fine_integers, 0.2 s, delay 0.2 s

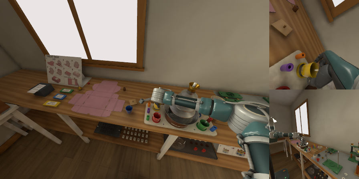R 610 -47 76, 10 -32 -94, 96 29 0, 31, tips 15 14 124, 15 76 125, 6 44 63, -10 43 56, -22 42 51. Base. Camera 136 17 606, 73 18 -66, 23 -97 0
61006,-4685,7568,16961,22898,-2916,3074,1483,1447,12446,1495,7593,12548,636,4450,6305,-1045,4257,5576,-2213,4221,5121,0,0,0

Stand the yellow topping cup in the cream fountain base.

61123,-4576,5510,16958,22903,-2930,1546,1515,2744,12241,1617,6355,12347,638,4454,6300,-1066,4282,5546,-2175,4217,5118,8,-21,-2
